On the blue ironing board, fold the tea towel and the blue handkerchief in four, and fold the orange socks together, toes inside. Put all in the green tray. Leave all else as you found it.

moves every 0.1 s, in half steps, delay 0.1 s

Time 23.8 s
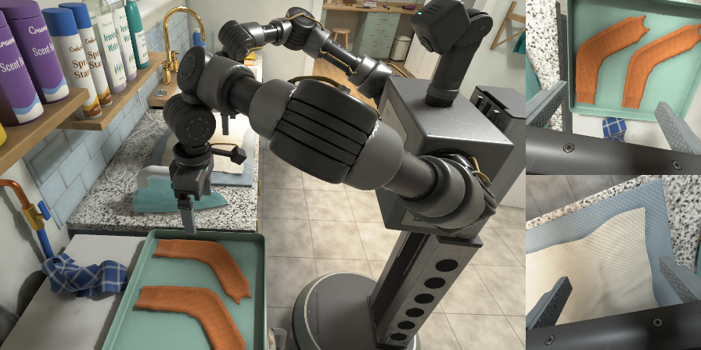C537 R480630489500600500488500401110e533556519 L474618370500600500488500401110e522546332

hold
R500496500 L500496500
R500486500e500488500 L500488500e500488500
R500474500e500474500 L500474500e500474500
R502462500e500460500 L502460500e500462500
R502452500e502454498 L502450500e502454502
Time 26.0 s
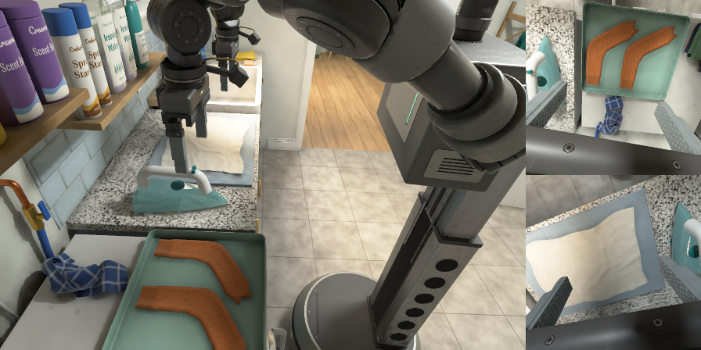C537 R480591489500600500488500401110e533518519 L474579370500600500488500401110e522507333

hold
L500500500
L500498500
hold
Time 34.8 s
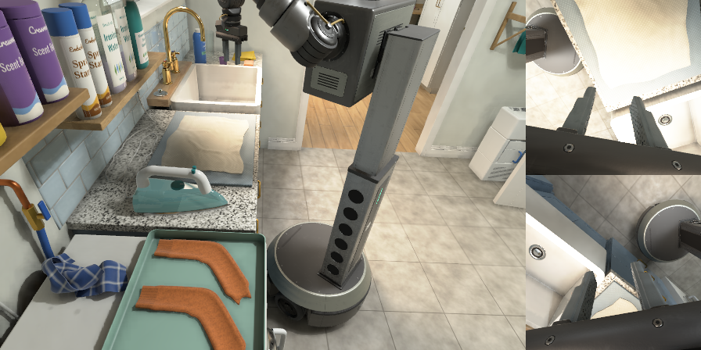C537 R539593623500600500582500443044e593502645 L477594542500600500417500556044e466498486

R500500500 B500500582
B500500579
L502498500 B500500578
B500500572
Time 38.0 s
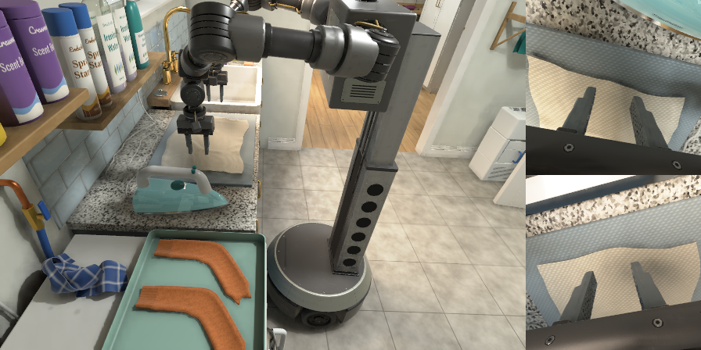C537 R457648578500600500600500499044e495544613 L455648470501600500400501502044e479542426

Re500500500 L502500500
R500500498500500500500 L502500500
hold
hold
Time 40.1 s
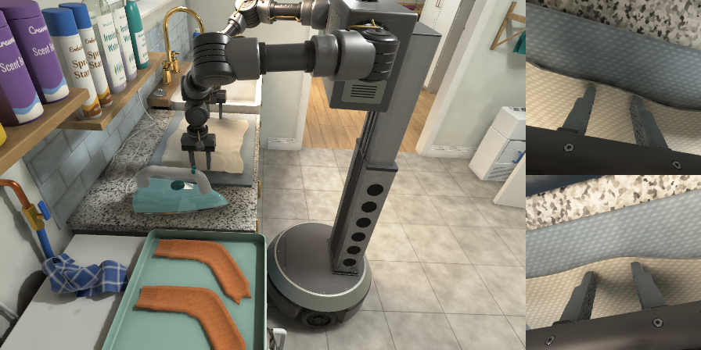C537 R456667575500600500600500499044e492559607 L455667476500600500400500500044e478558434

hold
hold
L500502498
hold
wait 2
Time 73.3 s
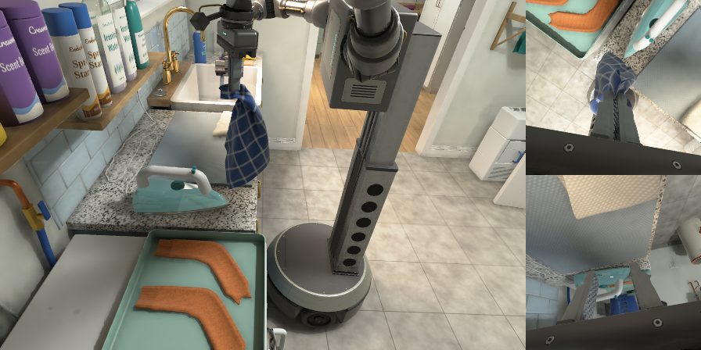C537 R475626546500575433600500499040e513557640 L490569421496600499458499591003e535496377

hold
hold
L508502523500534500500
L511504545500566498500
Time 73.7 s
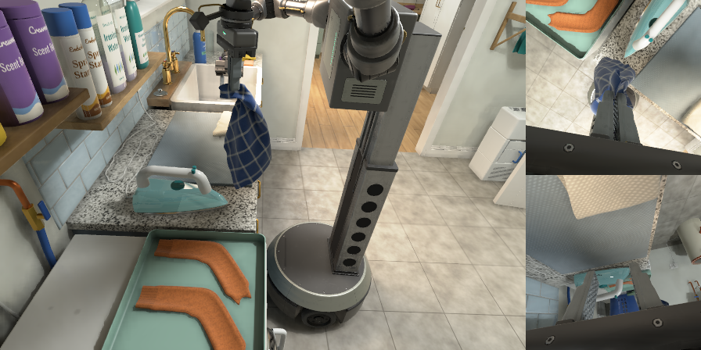C537 R475626547500574433600500499040e513557640 L489569421496600499460499592003e535496377

L504506559500584498500e479486528
L489508563500584498500e472484533
L477510564500584500500e464486538
L465512561502582502500e455490541
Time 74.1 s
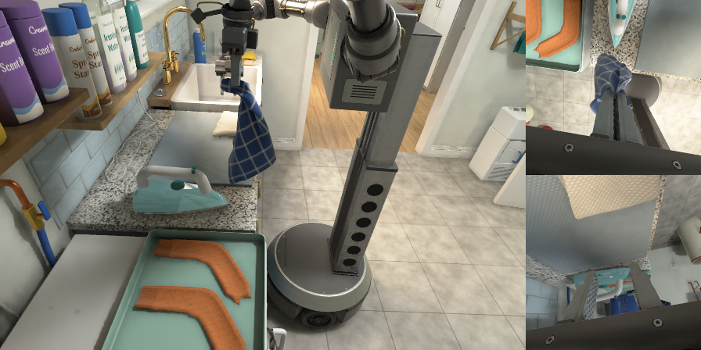C537 R475626547500575433600500499040e513557640 L489570433497600500517500599003e531494382

L453516559502582504500e453494545
L443518558499584506500e448496553
L437520560499582508500e448500557
L433520561499582508500e448502557
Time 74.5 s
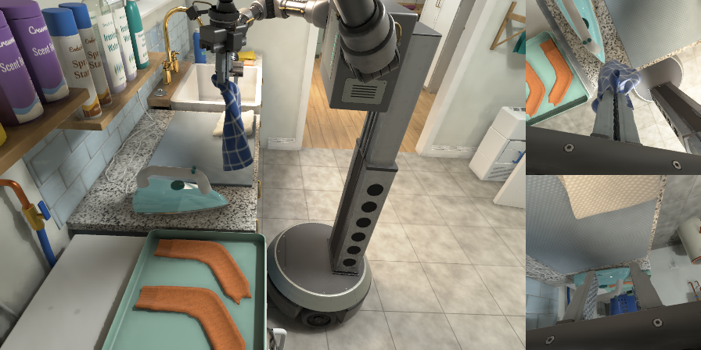C537 R475626546500575433600500499040e513557640 L479574445495600502568502573003e521492392

L431522561497582508500e449504561
L431522561497582510500e451506563
L431522561497584510500e455506563
L431520559497584510500e459508566
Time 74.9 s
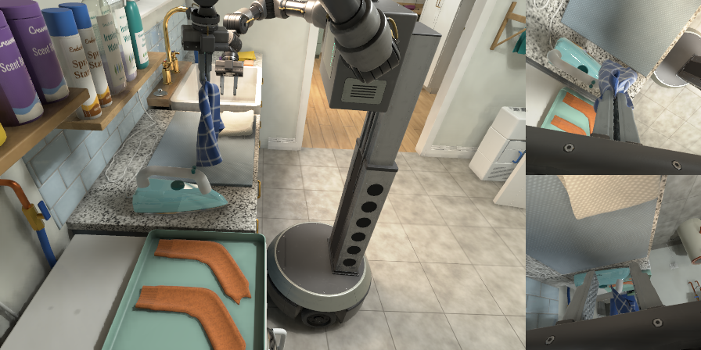C537 R475626547500575433600500499040e513557640 L466578458492600504597507524003e510493405

L431520559495582511500e457514564
L433522559495582511500e455526560
L443524560495582510500e459524558
L459526560493582507500
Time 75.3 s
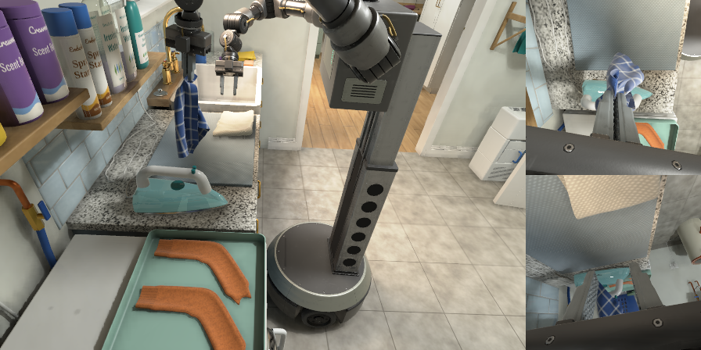C537 R475626547500575433600500499040e513556640 L452583470489599506593513466003e501495418

L494528556496572504500
L529530551498564498500
L558528541501550494500
L571526532501540492500
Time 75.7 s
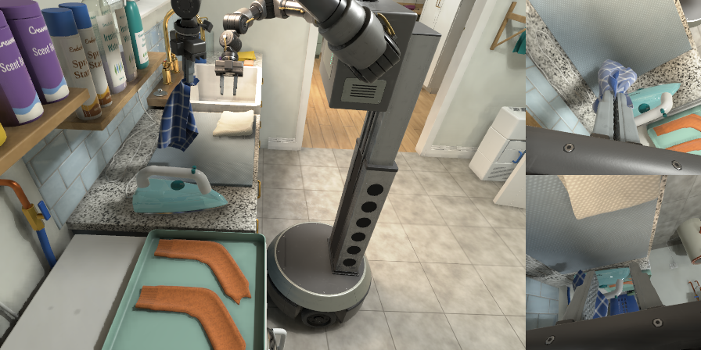C537 R475626547500574433600500499040e513557640 L452589481492599509566512426003e496498428

L573526528501532490500
L572526526501532488500
L573524528503532488500
L571524528505530489500
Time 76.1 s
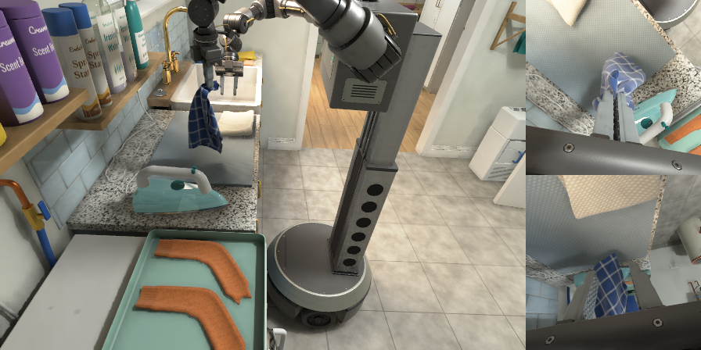C537 R475626546500574433600500499040e513557640 L467594487501599510547509412003e495499428

L564522525505526490500
L550518520503522492500
L531510511502514496500
hold
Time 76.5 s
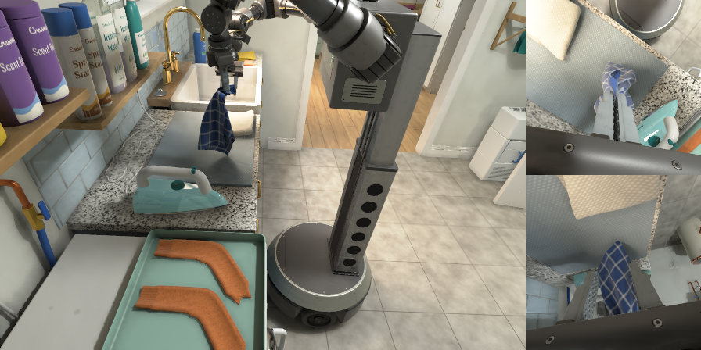C537 R475626546500574433600500499040e513557640 L479598492509599512532509406003e494501429

hold
hold
hold
hold
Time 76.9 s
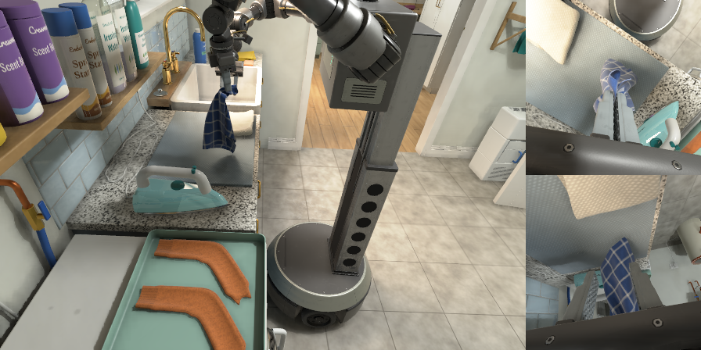C537 R475626547500574433600500499040e513557640 L480598492509599513531509405003e494502429

hold
hold
hold
hold
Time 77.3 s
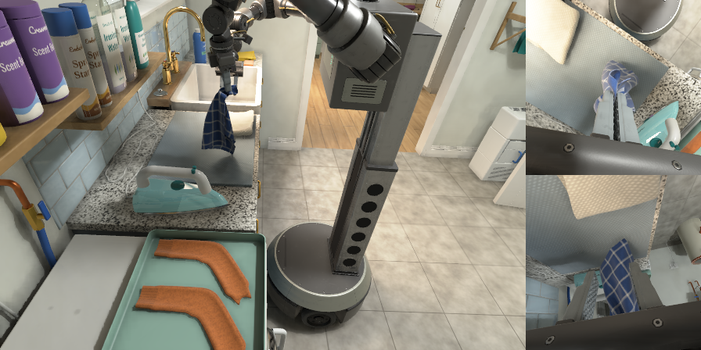C537 R475626547500574433600500499040e513557640 L479598492509599513531509405003e494502429

hold
hold
hold
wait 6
L499486488496474498500
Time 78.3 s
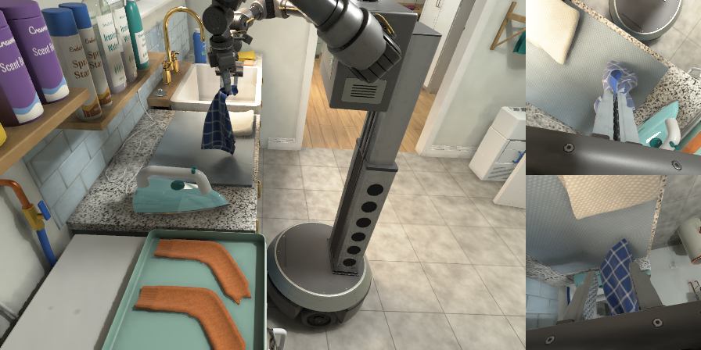C537 R475626547500574433600500499040e513557640 L479598492509599513531509405003e494502429

L501470476494448495500e517482478
L499458468494430495500e524476466
L500456466495426493500e524480464
L499460468495424493500e522486466
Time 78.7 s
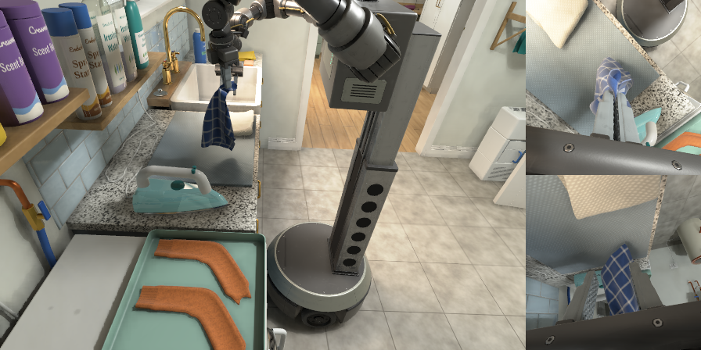C537 R475626547500574433600500499040e513556640 L479594488507599512558506418003e496499425

L499464472493422491500e519488470
L498474478493422491500e513492477
L498480484495422491500e508496481
L499486488495422491500
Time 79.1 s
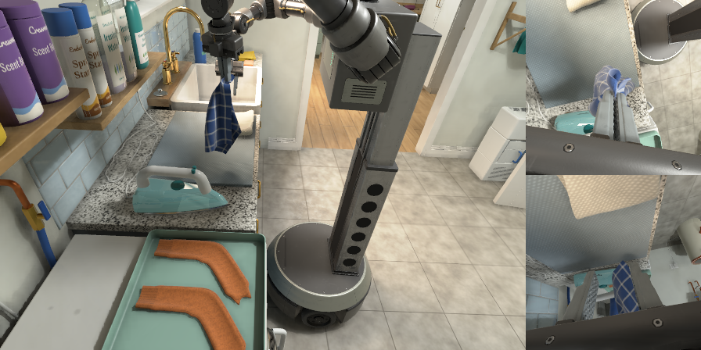C537 R475626546500574433600500500040e513557640 L479586482506599512592499460003e500496419

L501488490495420491500
L501492492497422492500
L501496494497422492500
L498498496497422490500
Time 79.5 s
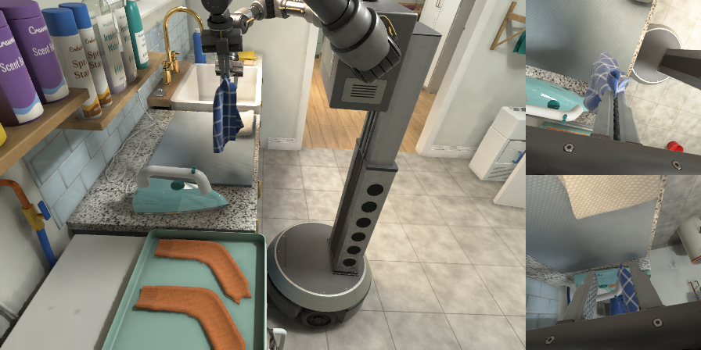C537 R475626547500574433600500499040e513557640 L479584480505599512599493514003e501497416

L500498496495420489500e499504494
L500500498495422489500
L502502498495422489500
L500504502497420490500
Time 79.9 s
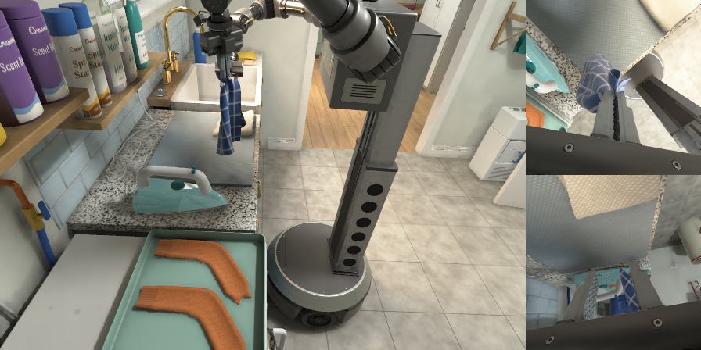C537 R475626547500574433600500499040e513556640 L479584479506599513576488564003e500498414

L500506502497420490500e494510497
L499510506497422490500
L501514510497424490500
L502526522499432492500
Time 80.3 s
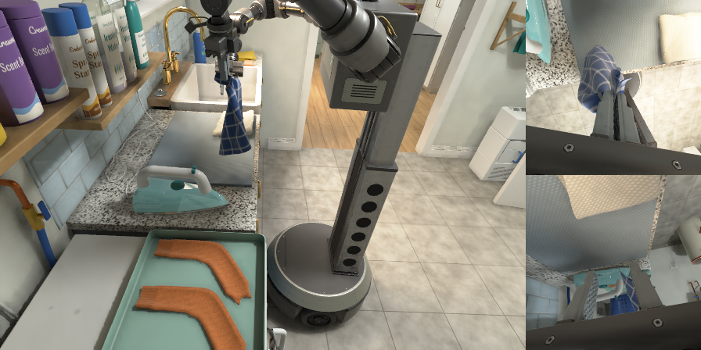C537 R475626546500574433600500499040e513557640 L479585480506599514530485594003e499501413

L501534532499442492500
L500542538501452492500
L500544538501458494500e475528529
L502542538501464494500e477526530
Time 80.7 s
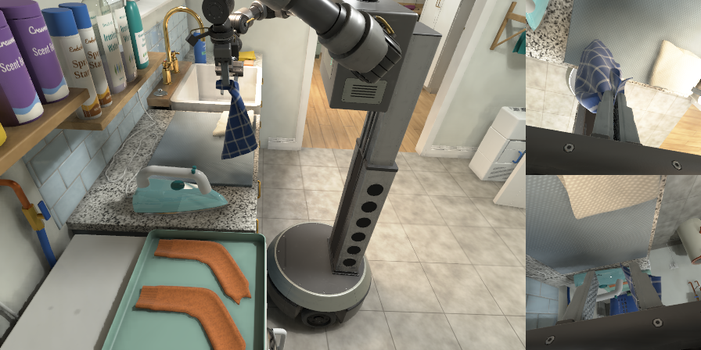C537 R475626547500575433600500499040e513557640 L479591485506599515488486598003e494507417

L502536534500470496500e479524526
L502522520502480498500e486518515
hold
L500500500
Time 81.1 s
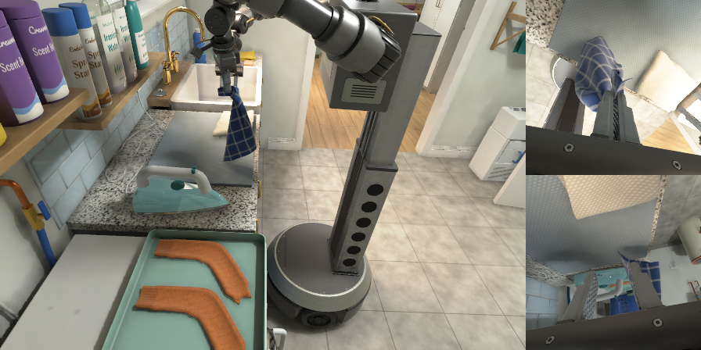C537 R475626547500574433600500499040e513557640 L479599492505598517467486593003e489511422

hold
hold
hold
hold
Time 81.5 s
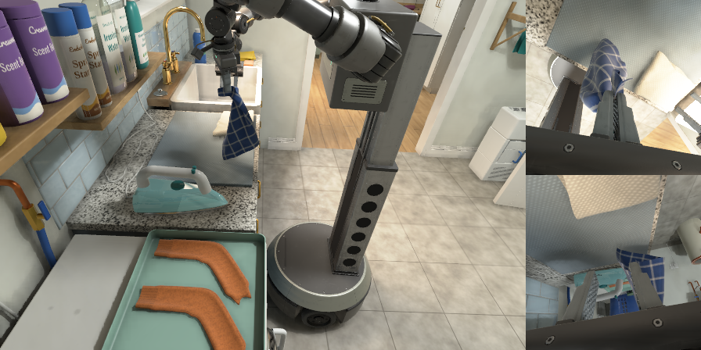C537 R475626546500575433600500499040e513557640 L479599492505598517466485593003e489512422

hold
L500498500
hold
hold
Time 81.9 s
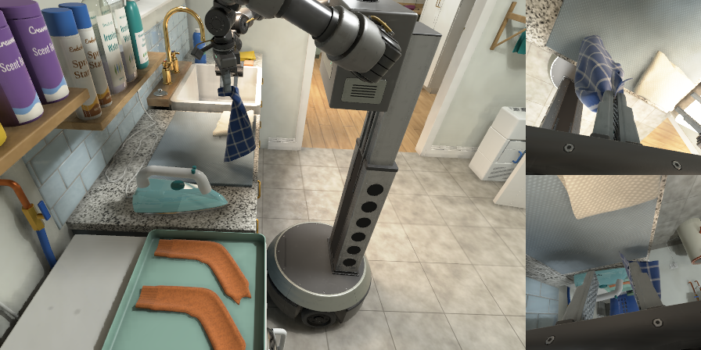C537 R475626547500574433600500499040e513557640 L479599492505598517466485593003e489511422

hold
L500500500
hold
hold
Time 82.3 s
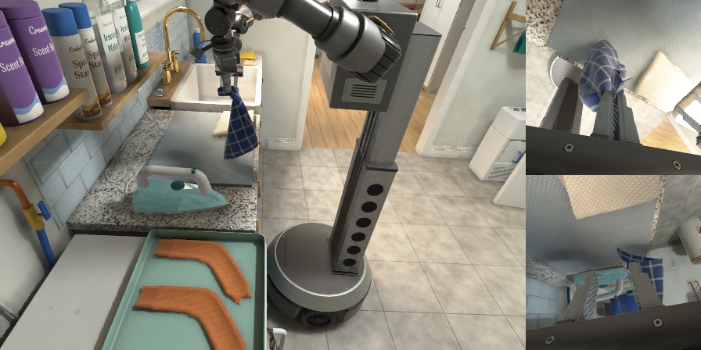C537 R475626547500574433600500499040e513557640 L479598492505598517466485593003e489511422

hold
hold
hold
hold
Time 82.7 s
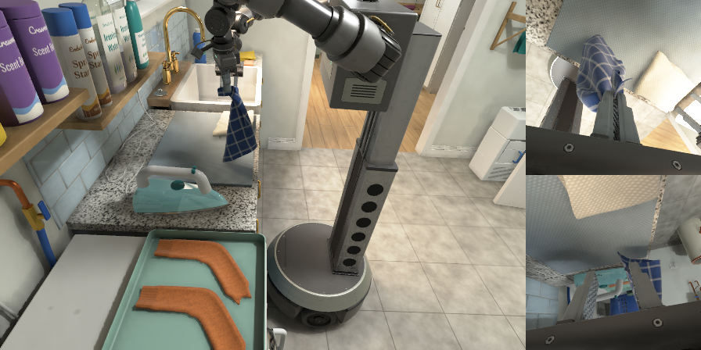C537 R475626547500574433600500499040e513557640 L479599492505598517466485593003e489511422

hold
hold
hold
hold
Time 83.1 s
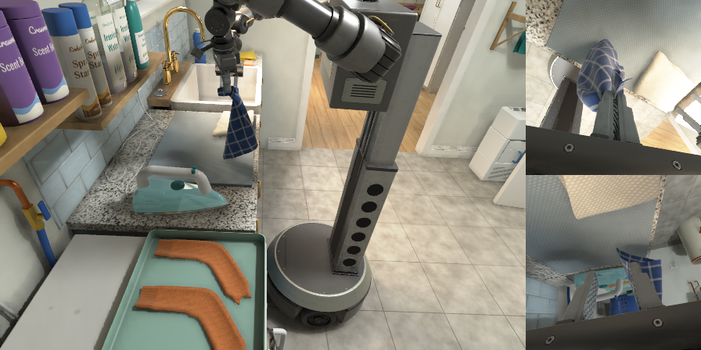C537 R475626547500574433600500499040e513557640 L479599492505598517466485593003e489511422

hold
hold
hold
hold
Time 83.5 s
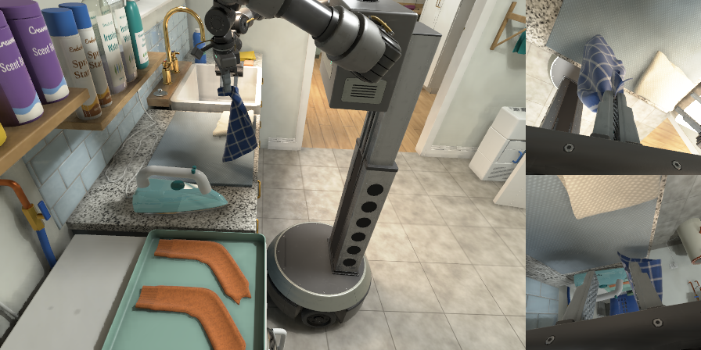C537 R475626547500574433600500499040e513557640 L479599492505598517466485593003e489511422

hold
hold
hold
hold
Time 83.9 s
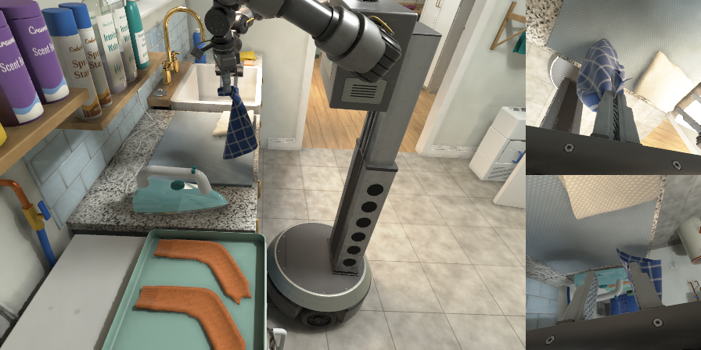C537 R475626547500574433600500499040e513557640 L479599492505598517466485593003e489511422

hold
hold
hold
hold
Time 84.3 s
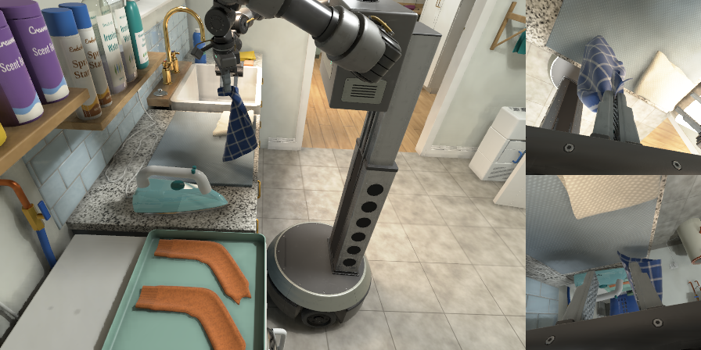C537 R475626547500574433600500499040e513557640 L479599492505598517466485593003e489511422

hold
hold
hold
hold
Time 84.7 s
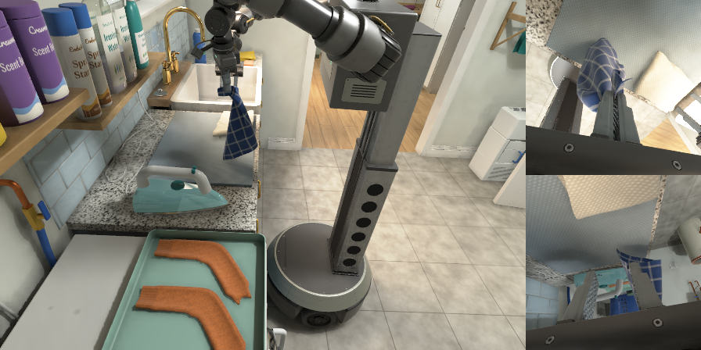C537 R475626547500574433600500499040e513557640 L479599492505598517466485593003e489511422

hold
hold
hold
hold
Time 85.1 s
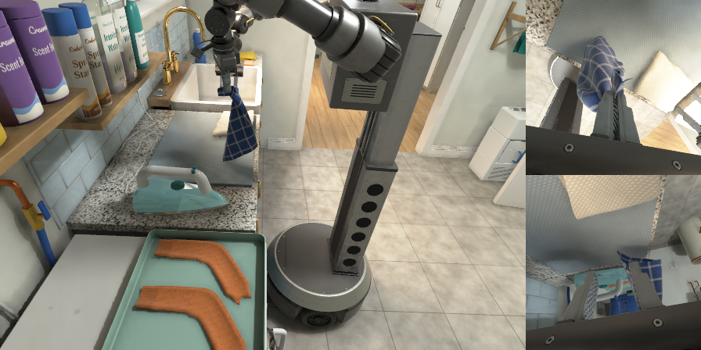C537 R475626547500574433600500499040e513557640 L479599492505598517466485593003e489511422

hold
hold
hold
hold
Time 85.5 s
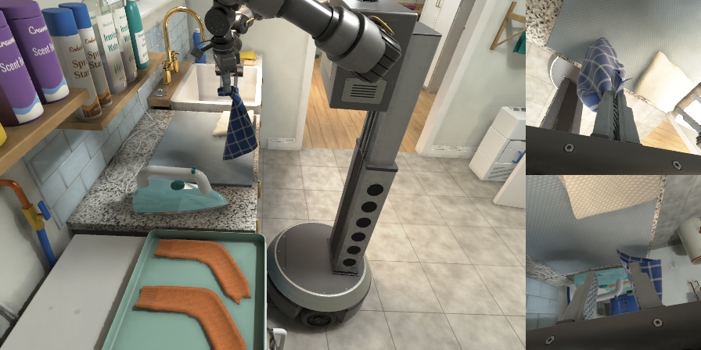C537 R475626547500574433600500499040e513557640 L479599492505598517466485593003e489511422

hold
hold
hold
R513510487500502500500
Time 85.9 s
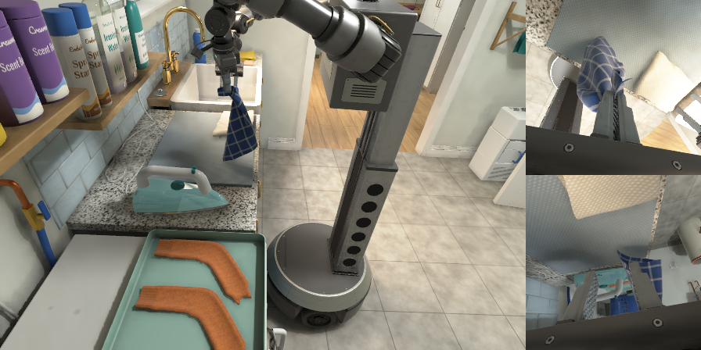C537 R475626547500574433600500499040e513557640 L479599492505598517466485593003e489511422

R527520473500502500512
R541532458
R545534455
R541532458
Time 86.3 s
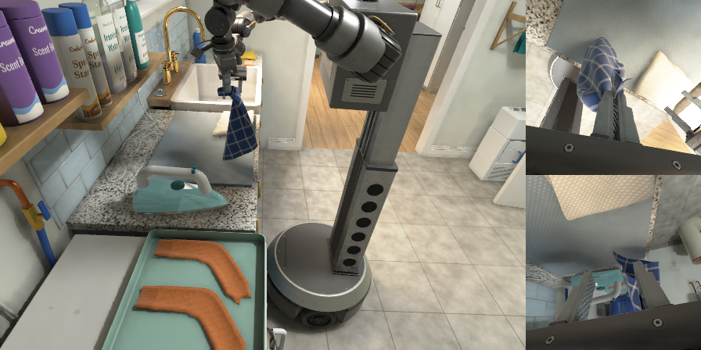C537 R479629542499575433600500499052e512560639 L479599492505598517466485593003e489511422

R532524469
R518512484
hold
R500500498
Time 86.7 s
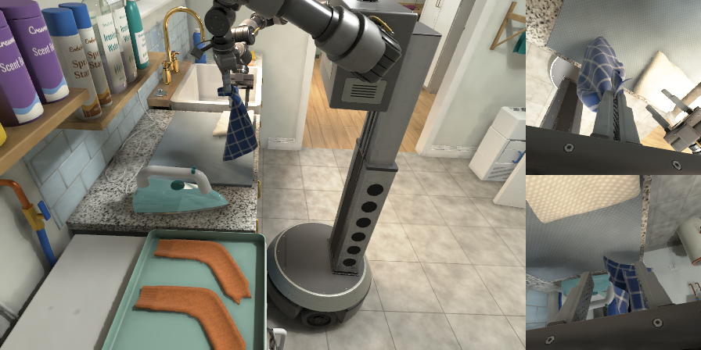C537 R486634535499575433600500499052e511564637 L479599492505598517466485593003e489511422

hold
hold
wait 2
R503506476490506503500
R506516448477512504480
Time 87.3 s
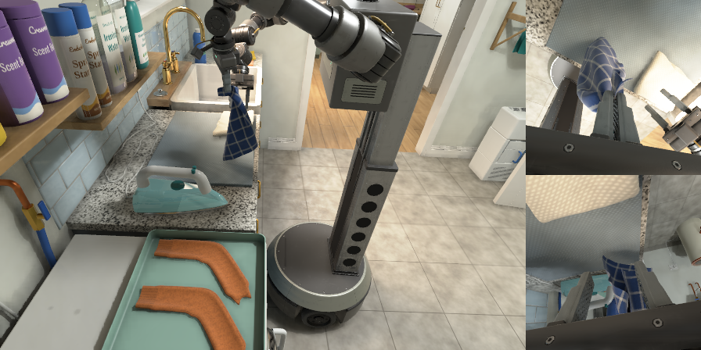C537 R486634535499574433600500499052e511565636 L479599492505598517466485593003e489511422

R511526419465516504500
R512528405457518505500e518606480
R511526415461516504500
R507520436470512503500
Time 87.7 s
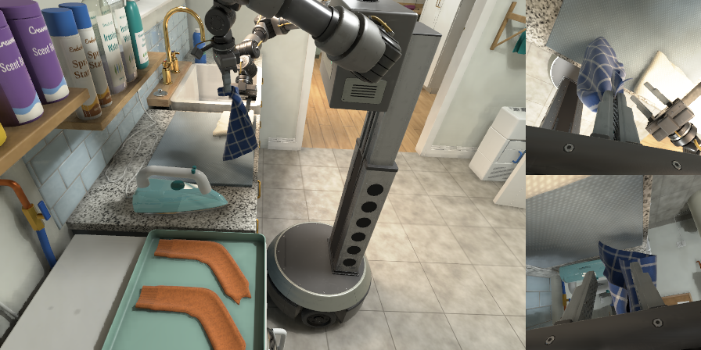C537 R487639521490559420599501489035e513580634 L479599492505598517466485593003e489511422

R504510466482508502500
R504504486
hold
hold
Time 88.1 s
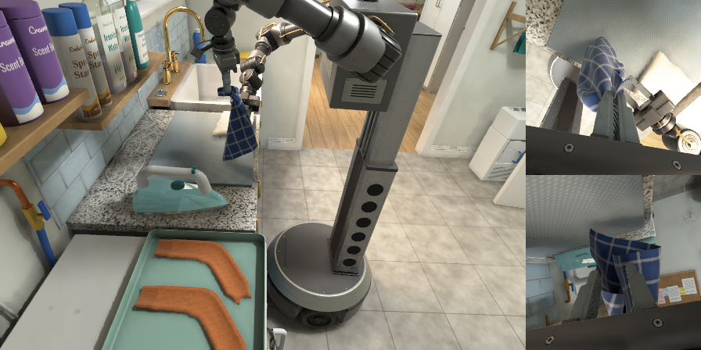C537 R488641512485547413599500483032e515591631 L479599492505598517466485593003e489511422

hold
hold
R500500500
hold
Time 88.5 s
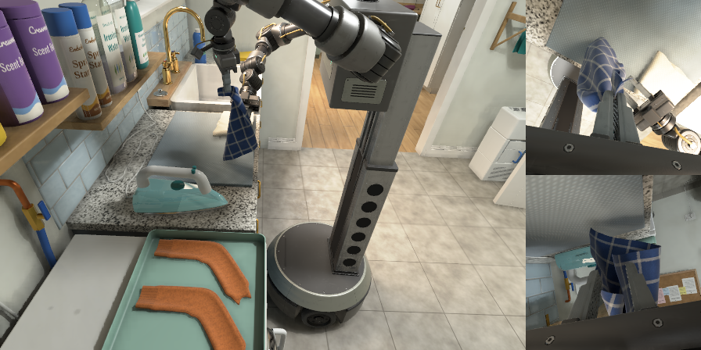C537 R488641512485547413599500483032e515591631 L479599492505598517466485593003e489511422

hold
R500506486500496500500
R498516468500492500500
R497524453500488500500
R498526447502488500500 L500500498500500498500
R497524449502488500500
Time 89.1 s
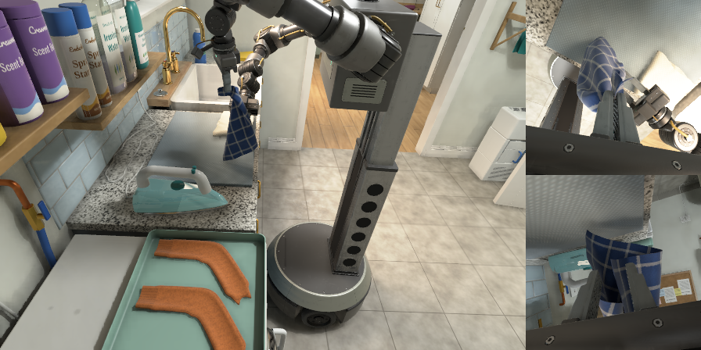C537 R488644507489547412599500488032e512593626 L479598492505598517466485593003e489511422

R499522454500488500500 L500500500
R499516470e481506468
R502508486
R500502498500500500500
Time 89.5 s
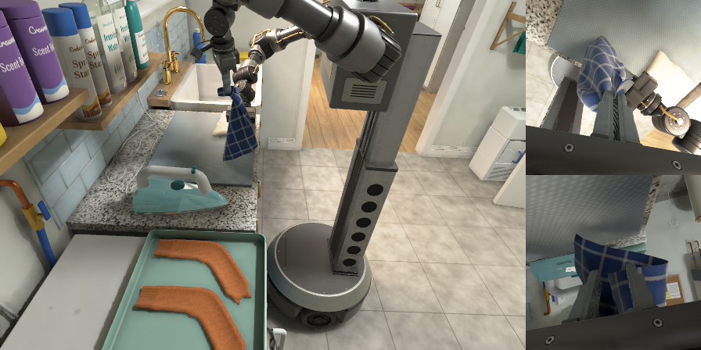C537 R488648498496547412600500495032e507595617 L479599492506598517466486593003e489512422

hold
hold
hold
hold
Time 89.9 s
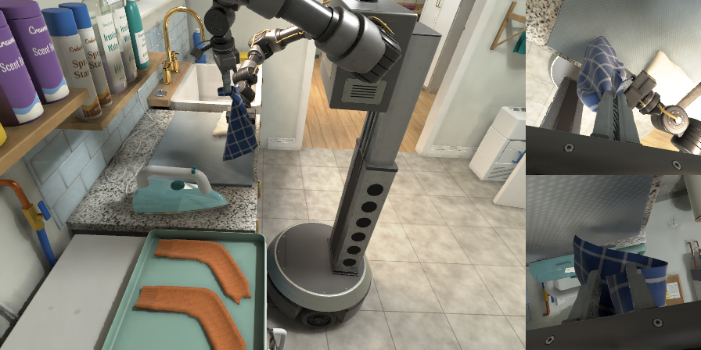C537 R488649498496547412600500495032e507595616 L479599492506598517466486593003e489512422

hold
hold
R500498500500500500468
hold
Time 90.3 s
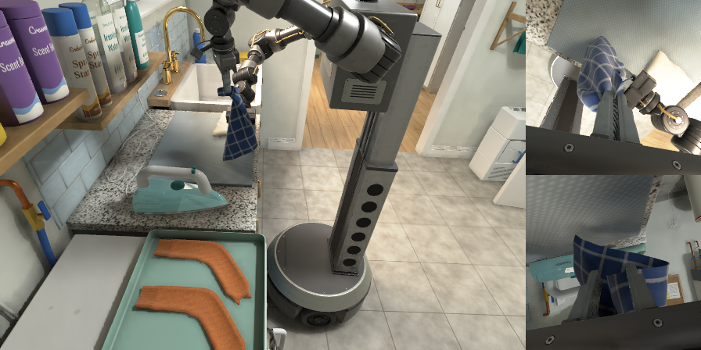C537 R488649498496547412600500495032e507595616 L479599492506598517466486593003e489512422

R500500500
hold
hold
hold
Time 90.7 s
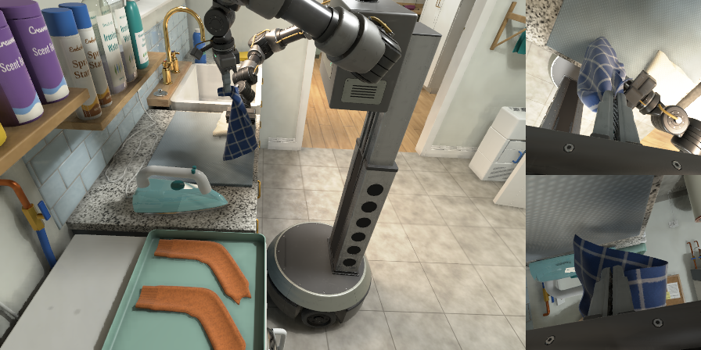C537 R488649498496547412600500495002e507595616 L479599492506598517466486593003e489512422

hold
hold
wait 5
R505480511508500501500 L509500491498488500500
R512458523516498500500 L518500482496476498500
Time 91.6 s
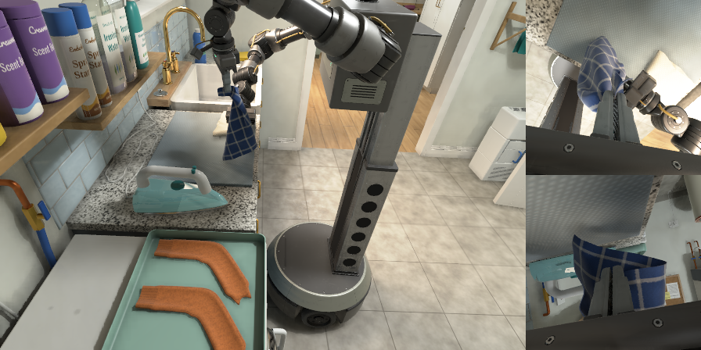C537 R488649498496547412600500495002e507595616 L479599492506598517466486593003e489512422

R518434534526498499500 L529500473494464497500
R522426537530498499500 L535500470492458495500
R524420541532498499500e464380502 L536500466492456495500
R523418543534498500500e464370494 L536500466492454495500
